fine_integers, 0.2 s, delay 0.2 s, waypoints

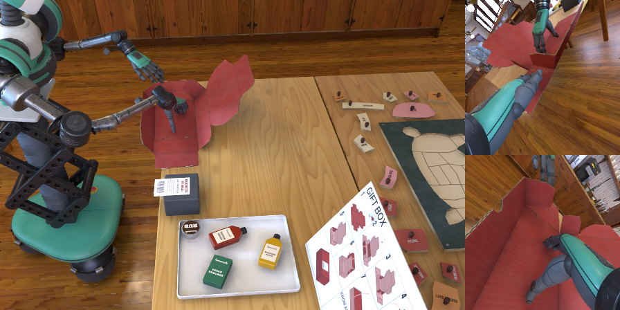R 564 -29 814, 15 2 -99, 13 99 4, 96, tips 15 -17 120, 21 106 124, 4 107 125, -13 107 121, -28 103 103. L 410 247 829, 10 -8 -99, -78 62 -13, 29, tips 55 -104 74, 26 -141 100, 4 -153 102, -18 -144 98, -40 -123 85. Base. Camera 716 -1465 1892, 4 75 -66, 100 -6 -1
56387,-2860,81351,1987,29821,408,9600,1472,-1651,11996,2081,10616,12362,394,10659,12530,-1278,10689,12130,-2776,10271,10316,41022,24686,82927,-13413,27725,-1731,2860,5530,-10357,7410,2613,-14113,10007,418,-15320,10157,-1800,-14442,9776,-4027,-12273,8550,0,0,0

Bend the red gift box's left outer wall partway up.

56317,-3011,80600,2013,29926,42,9600,1428,-1616,11991,2082,10614,12363,485,10259,12714,-1282,10673,12135,-2795,10471,10233,34710,27482,80199,-16586,25041,-721,2901,5628,-10368,7470,2700,-14387,9651,416,-15311,10167,-1802,-14449,9769,-4032,-12272,8550,32,-4,4
